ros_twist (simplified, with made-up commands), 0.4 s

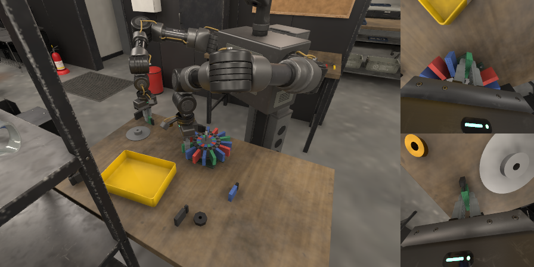R 479 -302 27, 1 0 -100, 97 24 1, 11. L 450 56 72, 0 0 -100, -29 -96 0, 11. Base. Camera 768 651 641, -43 -67 -60, -83 55 -1

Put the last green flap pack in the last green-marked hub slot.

right_twist: {linear: {x: 0.000, y: 0.000, z: 0.000}, angular: {x: 0.00, y: 0.00, z: 0.00}}
right_gripper: {position: 0.000}
left_twist: {linear: {x: 0.000, y: 0.000, z: -0.006}, angular: {x: 0.00, y: 0.01, z: 0.00}}
left_gripper: {position: 0.026}
cmd_vel: {linear: {x: 0.000, y: 0.000}, angular: {z: 0.000}}
